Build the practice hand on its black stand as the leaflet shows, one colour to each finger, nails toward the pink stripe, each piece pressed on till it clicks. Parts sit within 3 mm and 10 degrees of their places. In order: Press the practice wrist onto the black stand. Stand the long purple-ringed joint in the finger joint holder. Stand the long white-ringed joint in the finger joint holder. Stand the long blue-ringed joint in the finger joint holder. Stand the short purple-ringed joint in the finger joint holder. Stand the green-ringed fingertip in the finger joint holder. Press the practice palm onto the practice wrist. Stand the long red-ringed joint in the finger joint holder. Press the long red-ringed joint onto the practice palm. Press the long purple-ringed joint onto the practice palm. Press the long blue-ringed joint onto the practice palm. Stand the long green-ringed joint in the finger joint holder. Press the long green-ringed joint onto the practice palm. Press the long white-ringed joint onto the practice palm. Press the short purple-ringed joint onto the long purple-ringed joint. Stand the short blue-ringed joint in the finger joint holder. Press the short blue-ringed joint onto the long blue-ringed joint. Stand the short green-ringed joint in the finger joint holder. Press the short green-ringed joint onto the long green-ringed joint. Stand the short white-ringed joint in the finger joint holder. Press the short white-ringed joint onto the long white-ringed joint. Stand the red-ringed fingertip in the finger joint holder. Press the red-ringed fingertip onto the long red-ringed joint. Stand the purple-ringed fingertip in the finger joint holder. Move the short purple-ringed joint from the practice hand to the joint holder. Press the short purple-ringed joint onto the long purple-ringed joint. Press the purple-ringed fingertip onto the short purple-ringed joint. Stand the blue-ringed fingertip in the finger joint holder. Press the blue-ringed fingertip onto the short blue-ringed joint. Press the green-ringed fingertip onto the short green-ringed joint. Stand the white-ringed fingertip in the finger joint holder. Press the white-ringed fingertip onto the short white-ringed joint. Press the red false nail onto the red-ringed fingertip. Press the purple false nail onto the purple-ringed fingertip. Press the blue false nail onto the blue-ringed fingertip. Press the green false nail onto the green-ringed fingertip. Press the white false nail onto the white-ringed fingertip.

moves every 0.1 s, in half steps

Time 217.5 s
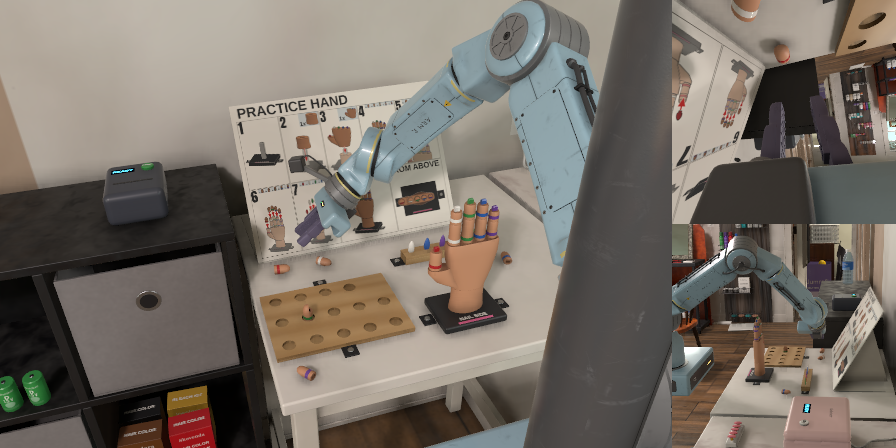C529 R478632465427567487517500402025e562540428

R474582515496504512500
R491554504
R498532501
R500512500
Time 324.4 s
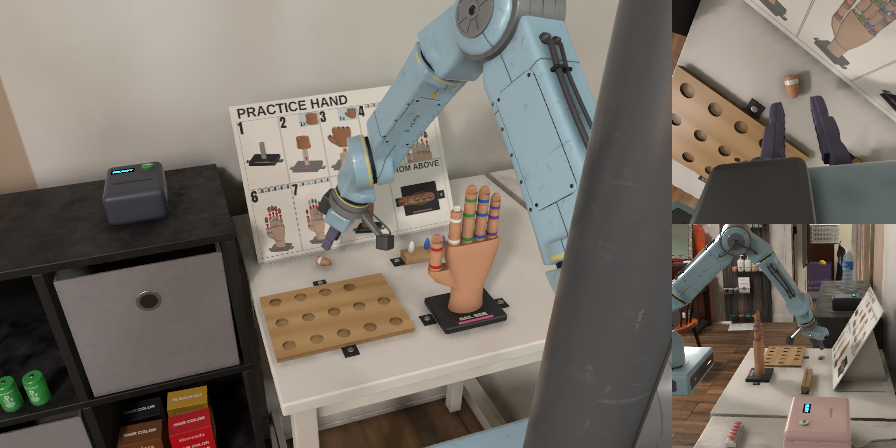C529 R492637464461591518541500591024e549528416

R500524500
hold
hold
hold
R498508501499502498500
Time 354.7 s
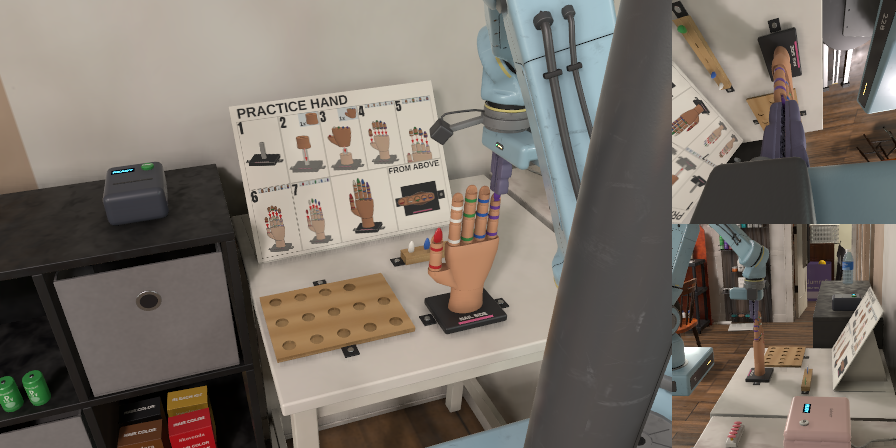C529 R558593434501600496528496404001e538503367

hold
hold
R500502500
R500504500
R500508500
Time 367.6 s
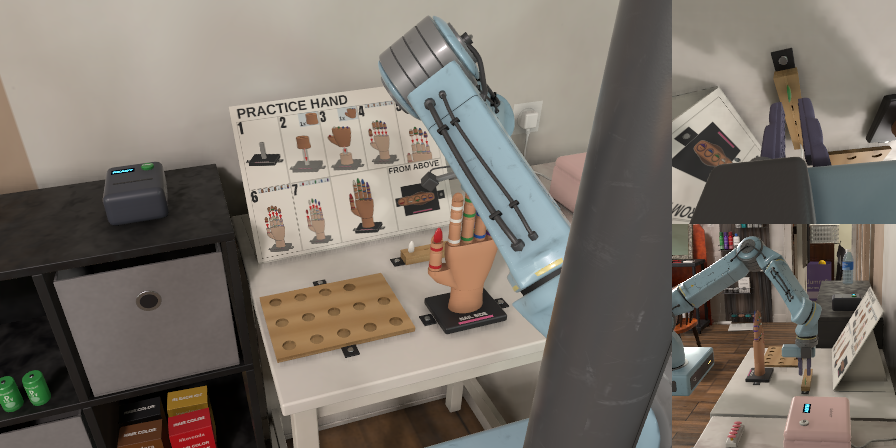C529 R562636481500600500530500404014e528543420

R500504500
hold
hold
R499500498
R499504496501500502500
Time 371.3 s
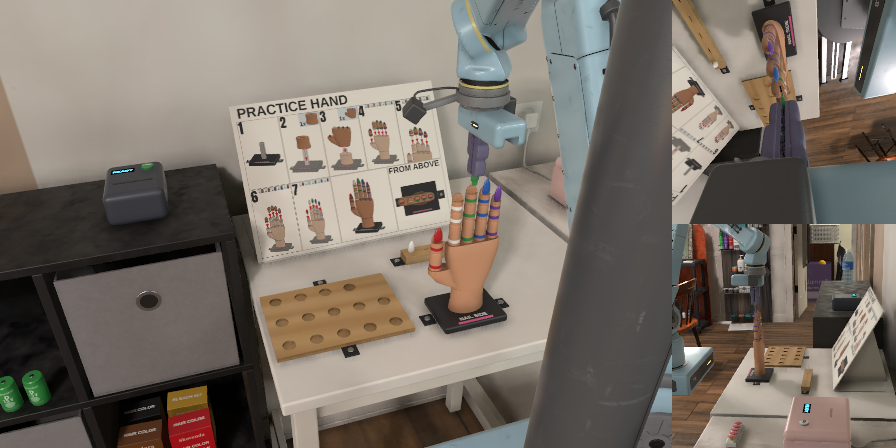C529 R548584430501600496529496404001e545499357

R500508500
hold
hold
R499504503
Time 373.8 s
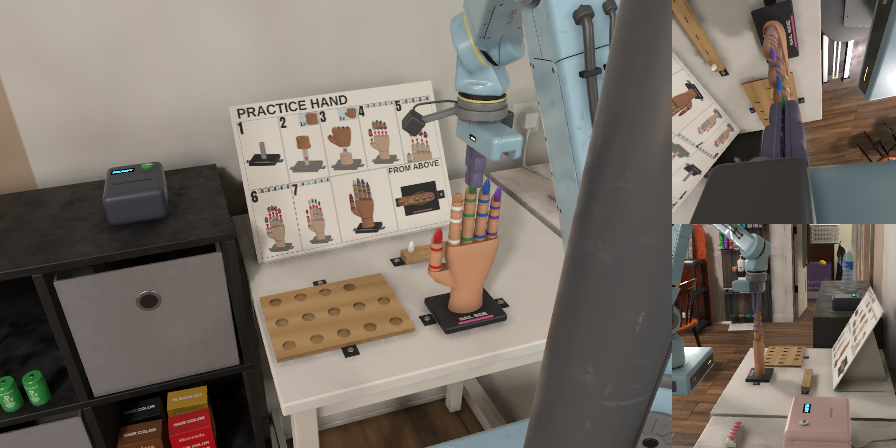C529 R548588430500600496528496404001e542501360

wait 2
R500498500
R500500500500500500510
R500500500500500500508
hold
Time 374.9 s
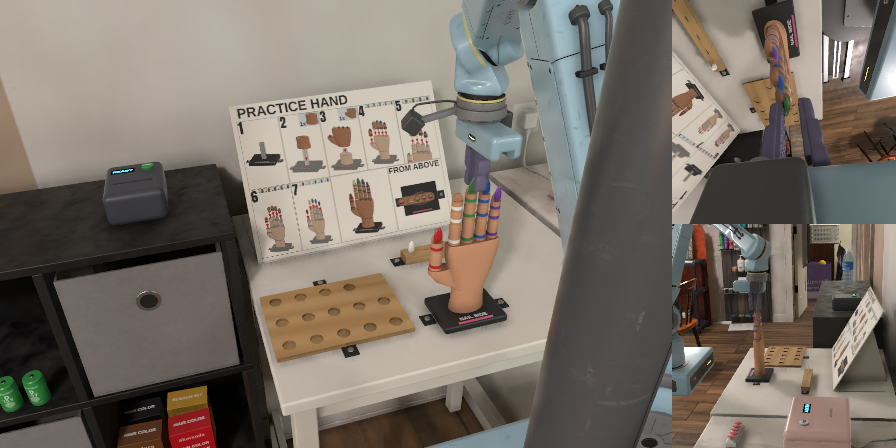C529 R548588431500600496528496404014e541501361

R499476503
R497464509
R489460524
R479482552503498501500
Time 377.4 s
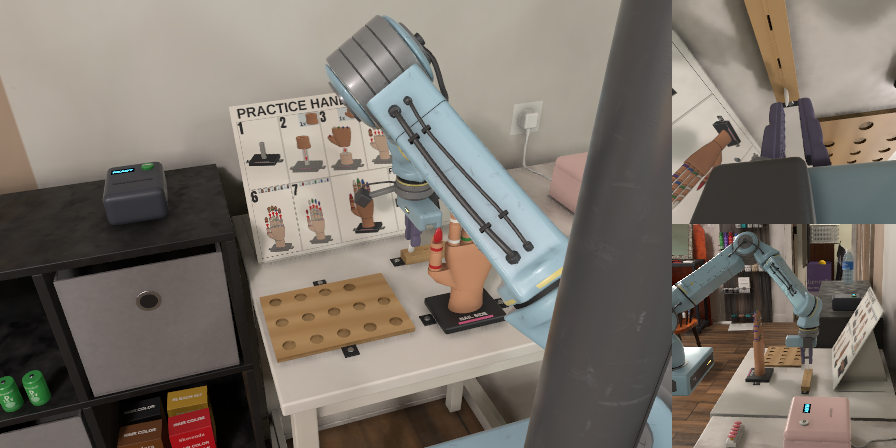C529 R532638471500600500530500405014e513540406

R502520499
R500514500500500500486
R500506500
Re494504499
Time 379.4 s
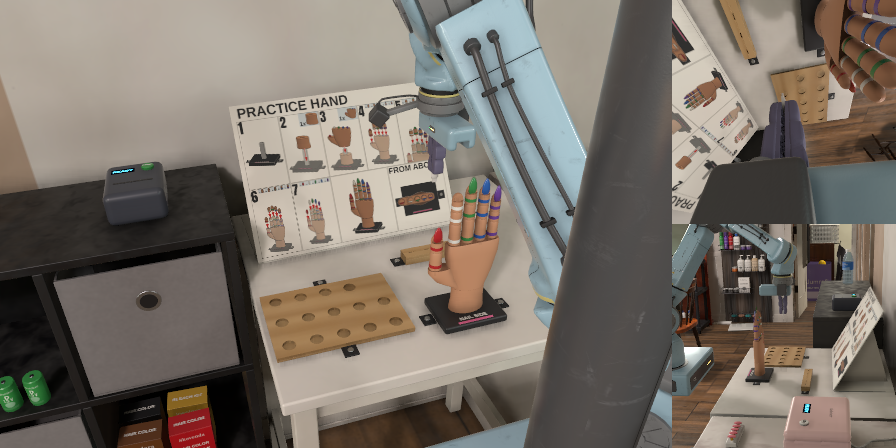C529 R538590448500600499530499405001e526511376

R526442397
R525466407
R520486428496500498500e554470441
R511500455e530486466
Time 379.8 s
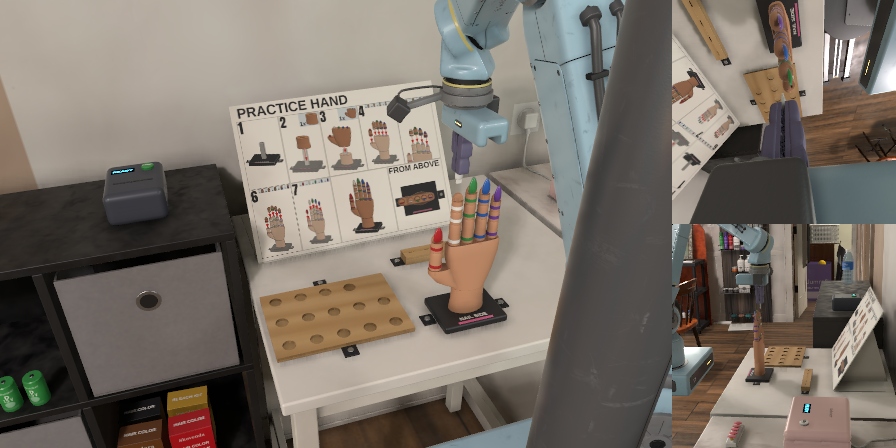C529 R543584430501600497530496405001e541500358

R503510479
R503516491
R499516498
R497514499
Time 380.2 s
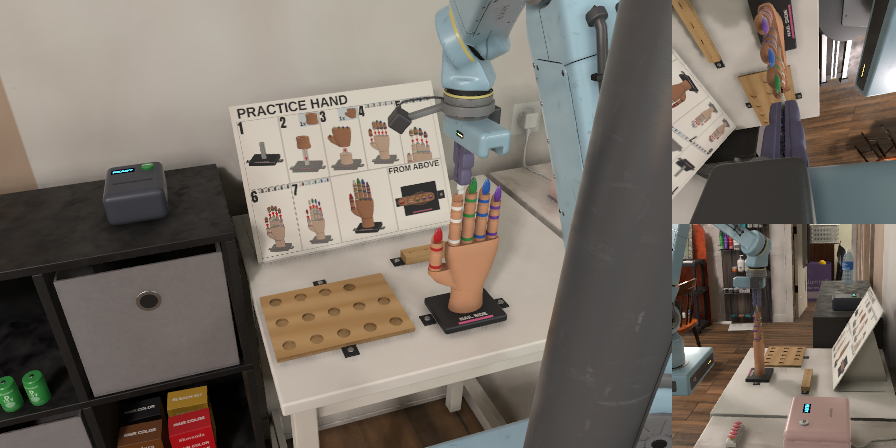C529 R543586428501600496530496405001e542500357

R500508500
hold
hold
R498504501498502501500
R498508504
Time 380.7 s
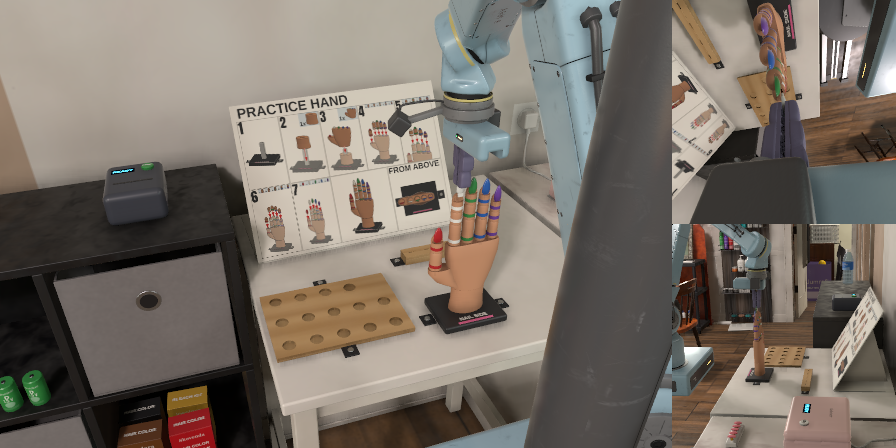C529 R543588428501600496530495405001e541500358

R498510504
R500510500
R500508500
R500506500
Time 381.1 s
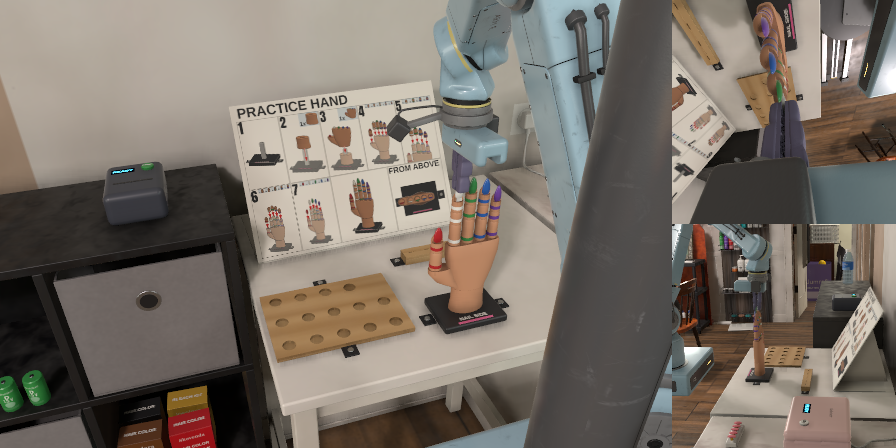C529 R543590429501600495529495405001e539501359

hold
hold
R500500500
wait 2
R500502500
R500504500
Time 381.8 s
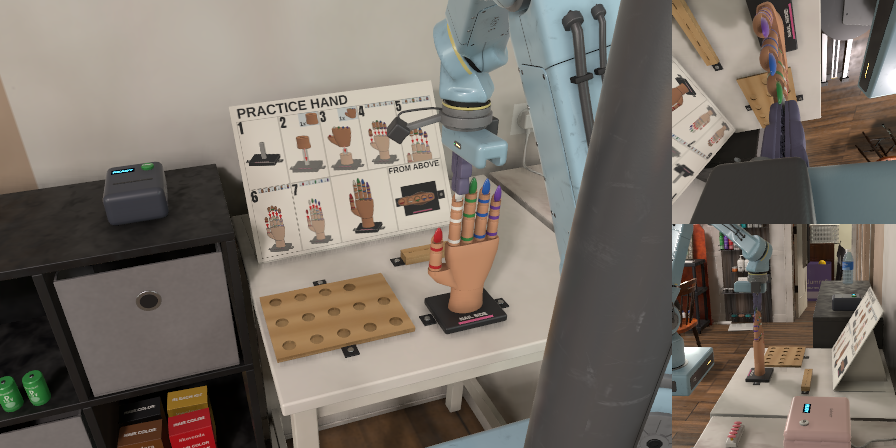C529 R543590429501600495529495405001e539501359

R500508500
R500510500
R500512500
R500512500
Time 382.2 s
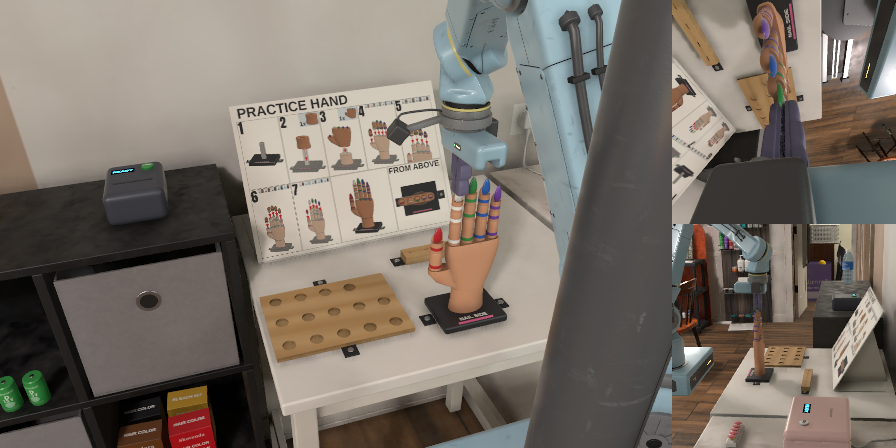C529 R543591429501600496529495404001e538501359

R500508500
R500504500
R500500500
R500498500
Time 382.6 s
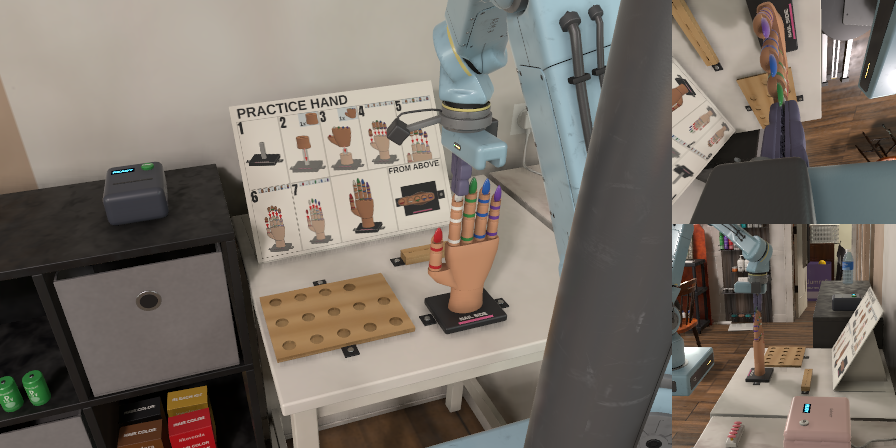C529 R543591429501600495529495405001e538502359

R500496500
hold
hold
R500500500
R500502500501500502510
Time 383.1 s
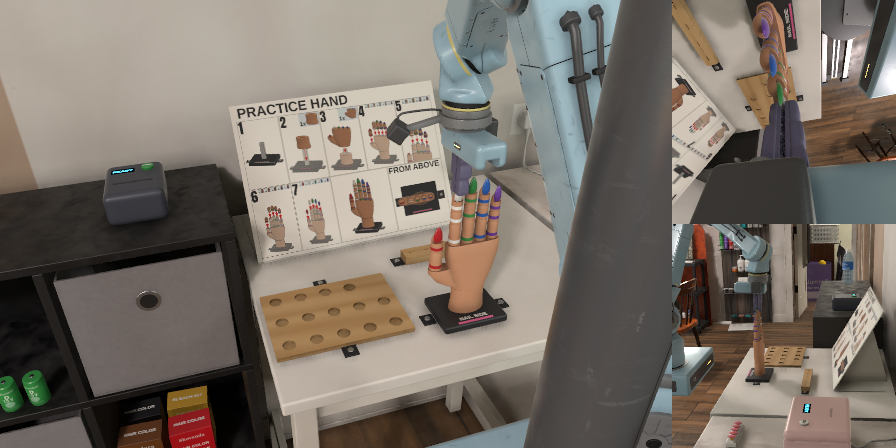C529 R543591429501600495529495404002e538501359

R500502500501500502508
hold
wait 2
R499500503
R499498506
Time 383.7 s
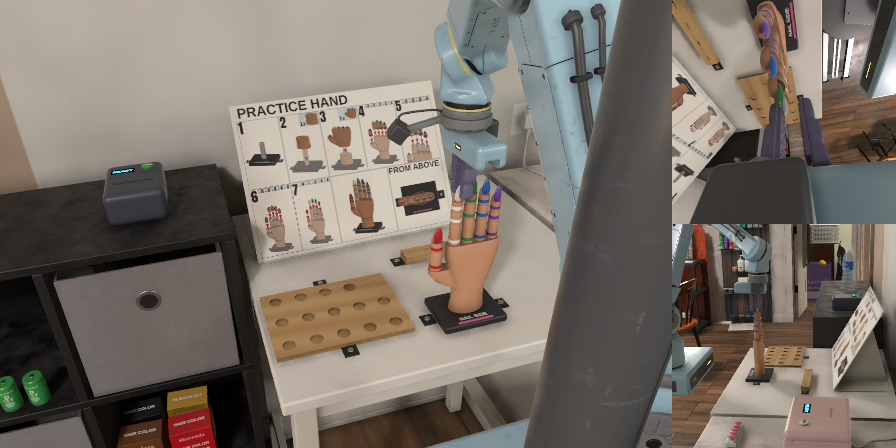C529 R543591429500600496529496404014e539501359

R498490504
R494478502500500500513
R483456504
R473438506503500501525
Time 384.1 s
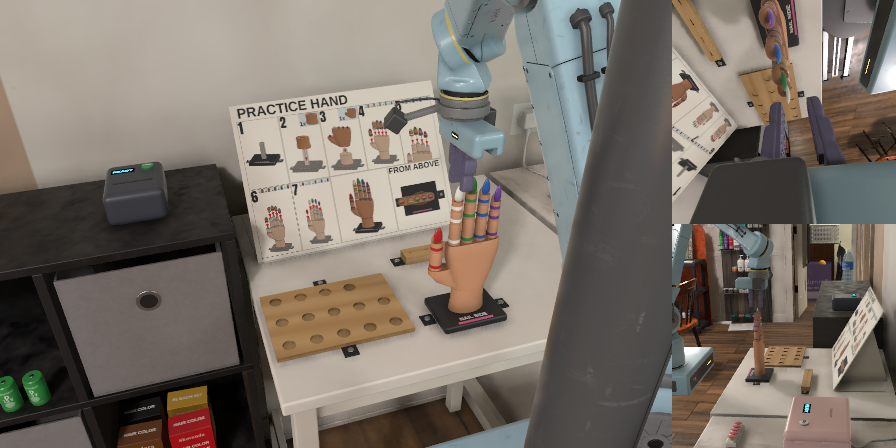C529 R541586430500600496529496404027e540501358

R465432508506500501500
R465440508506500501509
R471458507
R483478504503500501500
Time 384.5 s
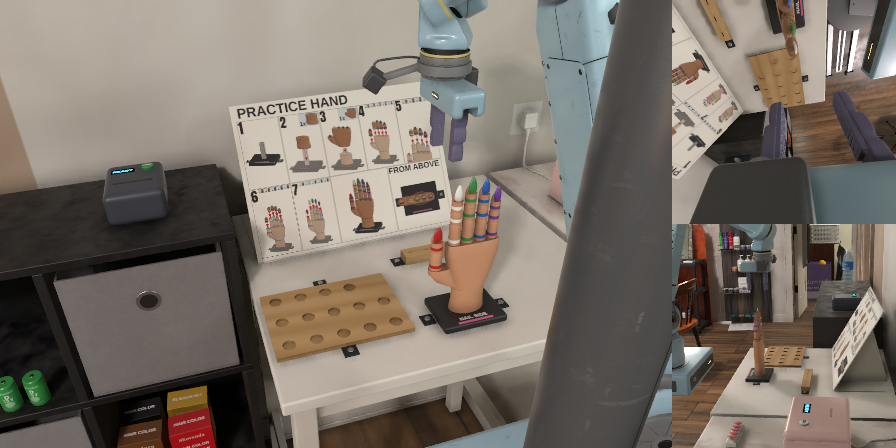C529 R534573432500600499529499404045e544499354

R494492502
hold
hold
hold
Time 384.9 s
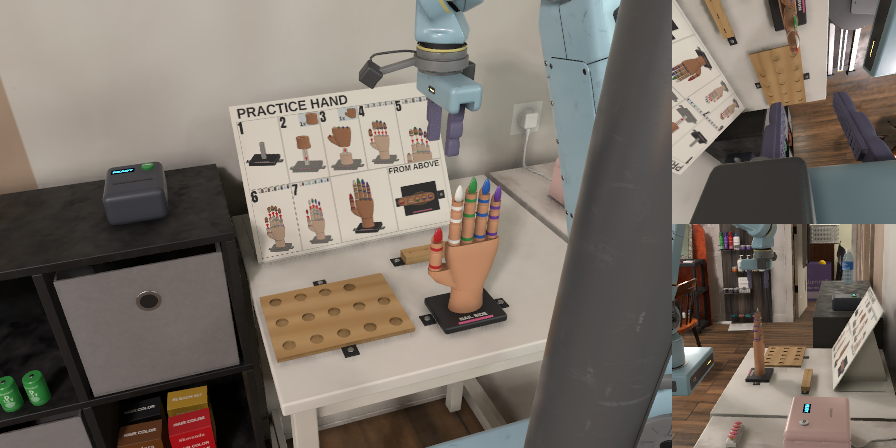C529 R533572432499600500529500404045e544499354

hold
hold
hold
hold
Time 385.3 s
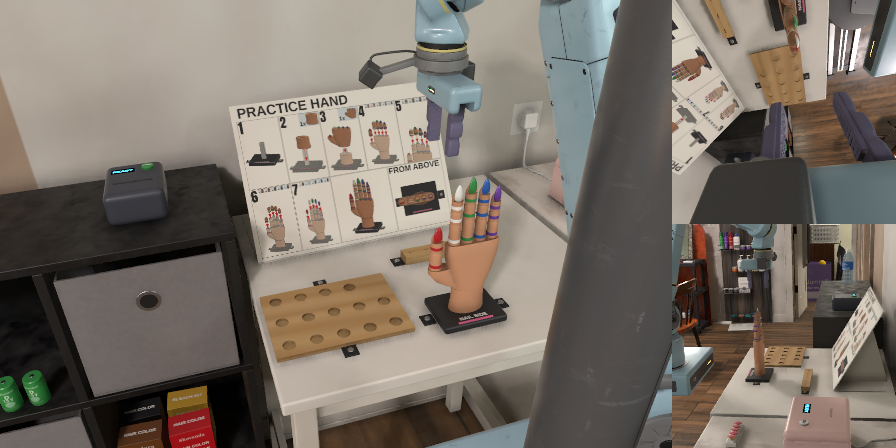C529 R533572432499600500529500404045e544499354

hold
hold
hold
hold
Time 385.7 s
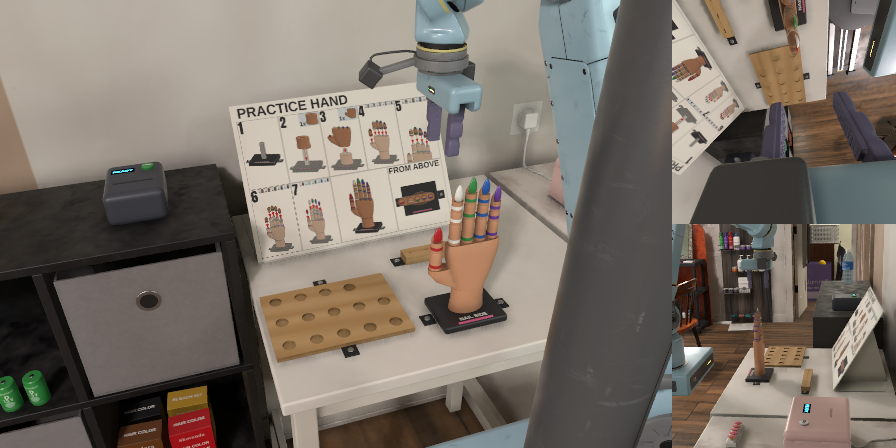C529 R533572432499600500529500404045e544499354

done
